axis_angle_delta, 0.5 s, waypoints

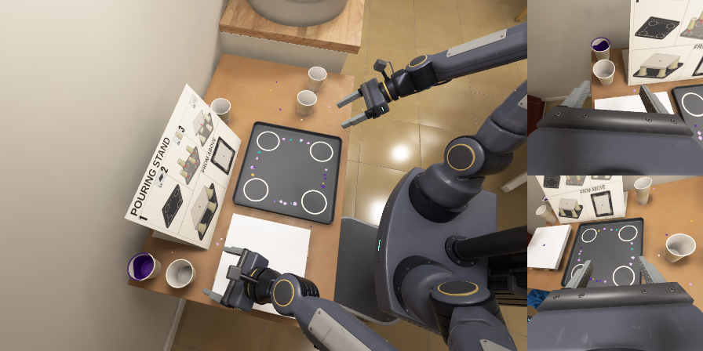R 418 -247 209, 66 38 -64, 34 -92 -19, 84. L 575 310 194, 76 6 -65, 0 -100 -8, 92. Base. Camera 471 313 838, 14 -39 -91, -93 -37 2

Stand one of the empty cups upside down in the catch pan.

right position: 5.3 6.9 -1.8; rotation: -0.62 -0.36 0.69 14.6
left position: 6.4 3.2 -5.3; rotation: -0.29 -0.25 0.92 13.8
base: 0.0 0.0 0.0
